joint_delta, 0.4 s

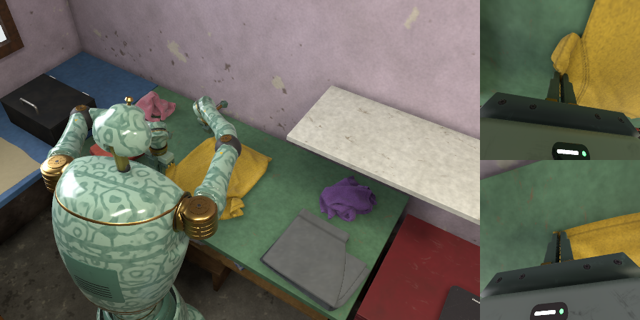R joints 103 -1 -100 45 -128 85 39, 714 -36 17, 34 -8 -94, -23 -97 0, 4. L joints 99 29 -93 117 -127 108 40, 422 84 15, -7 2 -100, -23 -97 0, 4. Torso joints 194. Base. Camera -551 -620 1296, 65 25 -72, 35 -94 0

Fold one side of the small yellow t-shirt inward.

R508528508544501496511502 L526477509496517529505496 B500500500
